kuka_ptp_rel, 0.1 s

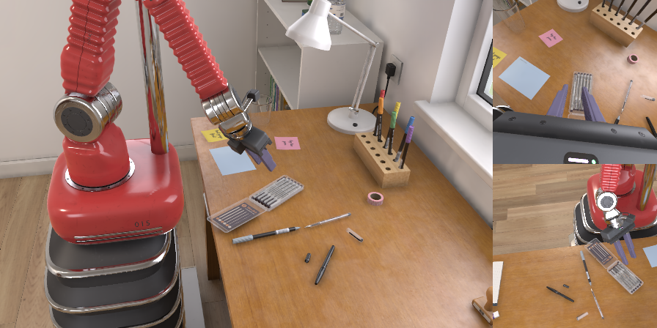R joints -68 9 143 75 28 56, 60 429 842, -31 46 -83, 83 55 0, 35. Camera 1127 161 1589, -81 16 -56, 19 98 1

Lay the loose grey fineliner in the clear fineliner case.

PTP_REL {A1 0.40, A2 -1.78, A3 -0.07, A4 -3.18, A5 0.87, A6 3.38}
GRIP(69.6)
